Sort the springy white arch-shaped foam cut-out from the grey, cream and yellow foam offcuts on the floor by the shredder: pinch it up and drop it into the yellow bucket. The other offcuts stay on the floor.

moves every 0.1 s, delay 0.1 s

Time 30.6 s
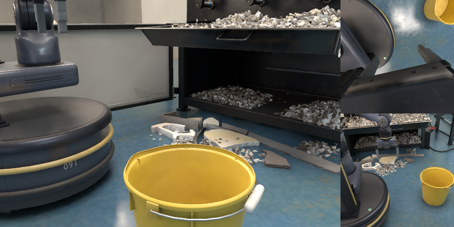C516 R423500444500600500571500429110e388395505

hold
R500503500
R500509500e500509500
R500516500e499518501
R500517501e499520502
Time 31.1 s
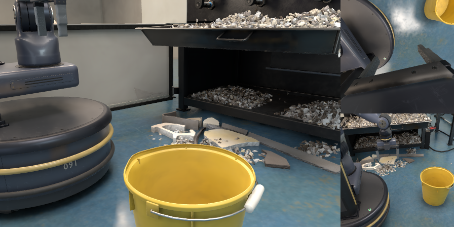C516 R423503444500600500571500429110e388396504

R500513500e499514501
hold
hold
hold
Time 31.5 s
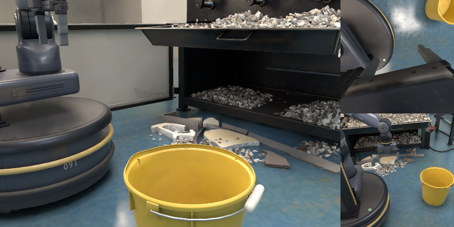C516 R423507444500600500571500429110e388403505

hold
R501501502500500500496
R504504506500501500500
R508507511500502500494
R513513518500502500500
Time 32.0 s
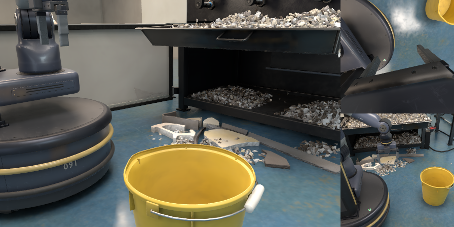C516 R424508445500600500571500429106e388402505

R518518526501503500496
R523523533501505500500
R525526537501506499496
R527528540501506499500
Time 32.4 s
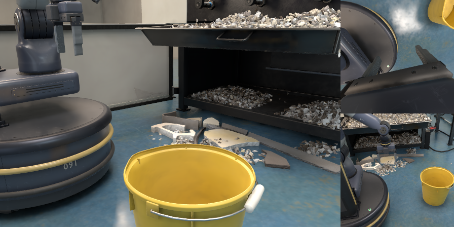C516 R431516456500600501566501425099e391403505

R527528541501506499496
R528528541501506499500
R528528541501506499496
R527528540501506499500
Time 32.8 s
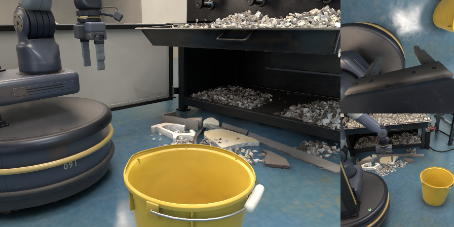C516 R443528473501600502559501420091e399404503

R527528541502506499496
R527528542502506499500
R526528540501506499497
R527529541501506499500
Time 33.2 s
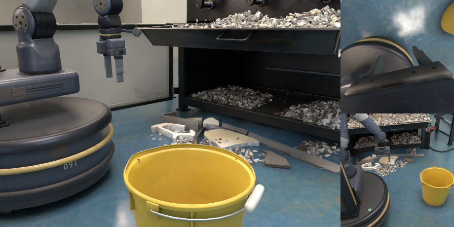C516 R453538488501600503553502415083e414408504

R527529542501506498496
R526528541501506498500
R526527541501506498496
R527528541502506498500
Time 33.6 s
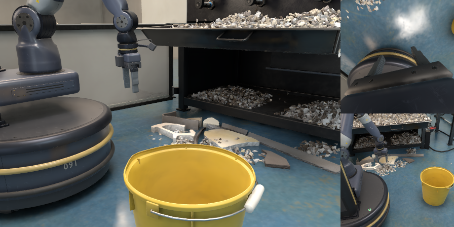C516 R464551506503600503545502411076e431416510

R526528540502506498496
R526528541501506499500
R525528542501506499496
R525529542501506498500
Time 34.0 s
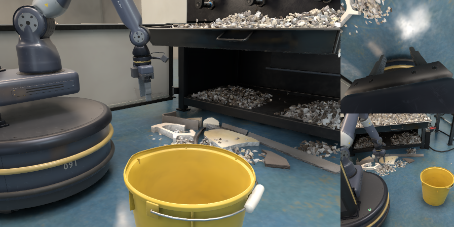C516 R475563523505600504536502407068e445427521

R525529542501506497496
R525529542501506498500
R524528541501506498496
R524528541501506498500
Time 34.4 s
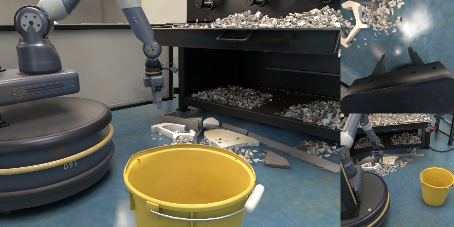C516 R487577543508600504527502404060e454440534

R524528541501506497497
R523528541501506497500
R523529542501506497496
R523528541501506498500
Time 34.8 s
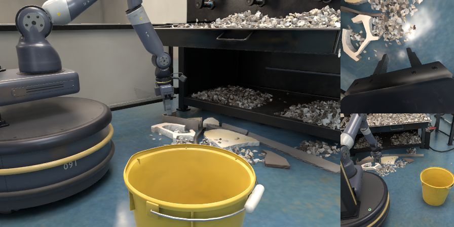C516 R498590561511599504518502402053e459455546

R523528541501506498500
R523527541501506497500
R522528541501506497500
R519524536501505497500
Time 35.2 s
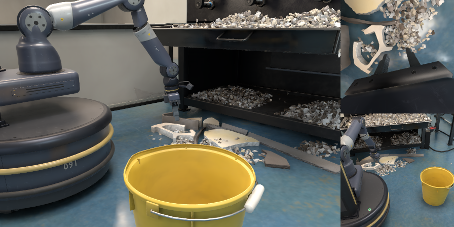C516 R507601577514599504510502401049e461472557

R516520530501504497500
R512514522501503498500
R508510515500503499500
R505504506
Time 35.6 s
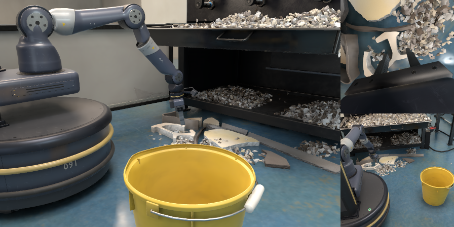C516 R514611592517598503503503400049e460488564

R502501502
hold
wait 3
R500498500
hold
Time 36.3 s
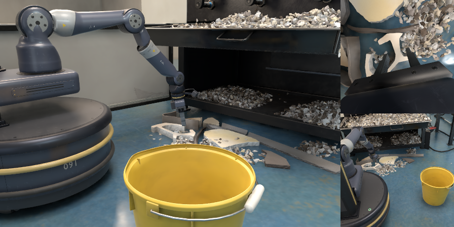C516 R516613595518598503501503400049e459491564

hold
hold
R498502500
R496506501500501500500
R495514503
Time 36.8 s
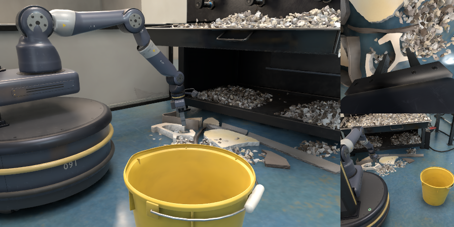C516 R516613595518598503501503400049e459491564

R497520504500501500500
R500525502
R503526501
R504524500
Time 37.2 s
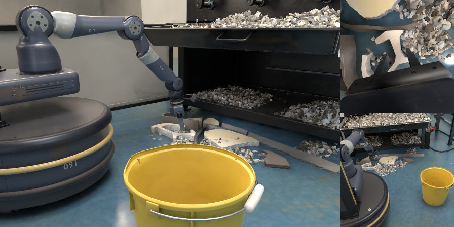C516 R515620596518598502499502400049e458500565

R504519500501500499493
R503512500
R502507500
R500503500
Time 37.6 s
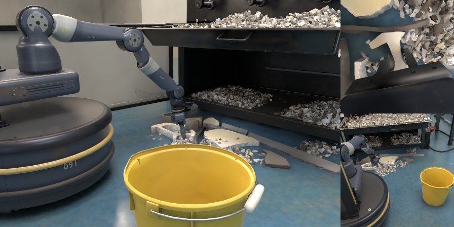C516 R516630596518598503499503400042e457510564

hold
hold
R500499500500500500471
hold
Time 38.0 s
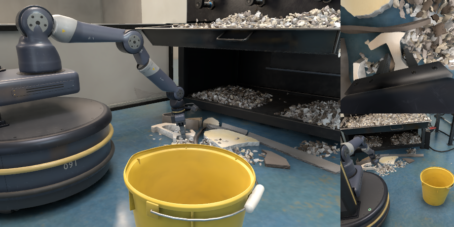C516 R517631596518598503499503400042e457511564

hold
hold
hold
hold
